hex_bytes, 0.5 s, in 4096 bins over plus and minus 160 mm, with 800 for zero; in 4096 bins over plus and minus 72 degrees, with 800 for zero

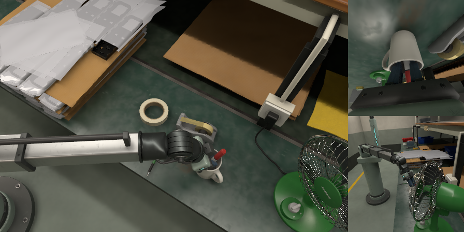R 145 824 309, 51 85 13, -25 0 97, 23. Camera 909, 3 87 50, 100 -3 0

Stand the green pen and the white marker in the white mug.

6928065927FC7FE7FAC26
